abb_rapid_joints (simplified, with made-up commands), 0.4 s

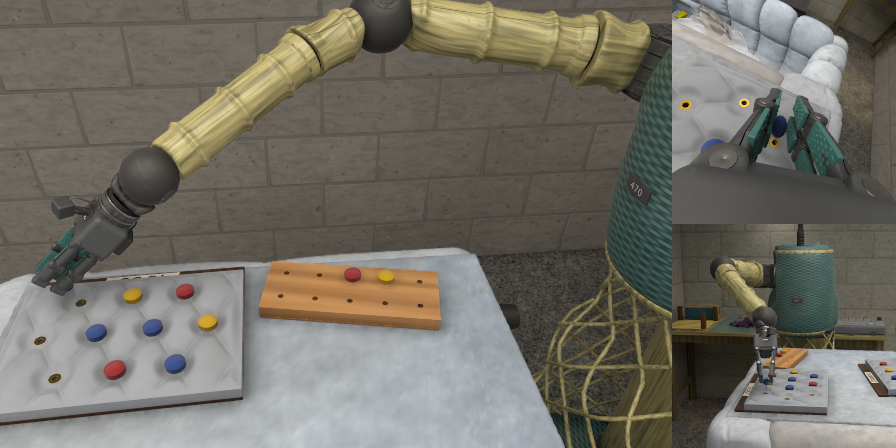R joints 101 11 56 57 -103 -31 -125, 1134 2 101, 74 15 -65, 20 -98 0, 19. Torso joints 772. Camera 750 689 681, -7 -80 -60, -100 9 0
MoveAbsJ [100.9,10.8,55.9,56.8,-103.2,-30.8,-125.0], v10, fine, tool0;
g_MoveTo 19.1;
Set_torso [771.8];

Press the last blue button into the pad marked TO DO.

MoveAbsJ [101.0,11.0,55.5,57.6,-103.9,-30.6,-124.0], v10, fine, tool0;
g_MoveTo 0.3;
